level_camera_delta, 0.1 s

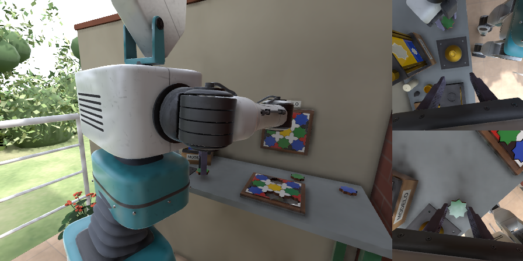R 34 344 764, 0 100 0, 10 0 -99, 57. L -150 200 851, 0 100 0, -48 0 -88, 70. Base. Camera 390, 0 22 98, 100 -2 0

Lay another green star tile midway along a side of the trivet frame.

R531492481500497500490 L501500500500500500500 B500500500
